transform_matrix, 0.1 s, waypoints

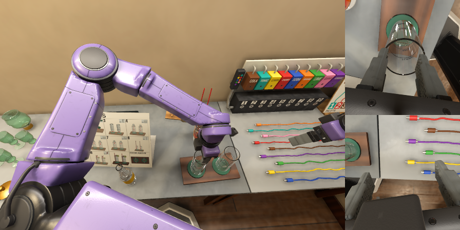R 504 -338 1118, 21 15 -97, 57 -82 0, 94. L 369 -15 1014, 0 0 -100, -90 -44 0, 42. Base. Head 20 51. Camera 122 26 1536, 59 22 -78, 34 -94 0
right matrix: 0.791 0.573 0.214 0.504 0.552 -0.820 0.151 -0.338 0.262 -0.001 -0.965 1.118; gripper: 0.094
left matrix: 0.438 -0.899 0.001 0.369 -0.899 -0.438 -0.002 -0.015 0.003 0.000 -1.000 1.014; gripper: 0.042
base: 0.000 0.000 0.000
head: 0.348 0.889

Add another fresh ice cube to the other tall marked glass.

right matrix: 0.792 0.574 0.209 0.503 0.555 -0.819 0.146 -0.337 0.255 0.000 -0.967 1.118
left matrix: 0.445 -0.896 0.000 0.374 -0.896 -0.445 0.000 -0.013 0.000 0.000 -1.000 1.029
head: 0.330 0.888
